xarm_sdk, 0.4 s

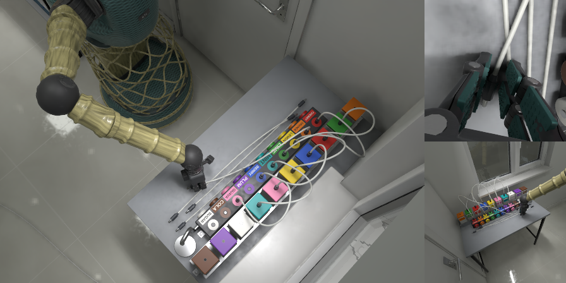R 804 -343 22, 17 -9 -98, 87 -46 20, 22. Base. Camera 1115 -548 1630, -23 22 -95, 74 67 -2
arm.set_servo_cartesian([804.1, -343.3, 22.1, 168.6, 0.0, 62.0])
arm.set_gripper_position(168)
base.move(0.0, 0.0, 0.0)

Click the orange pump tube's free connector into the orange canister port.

arm.set_servo_cartesian([804.4, -343.9, 22.3, 168.5, 0.0, 62.1])
arm.set_gripper_position(2)
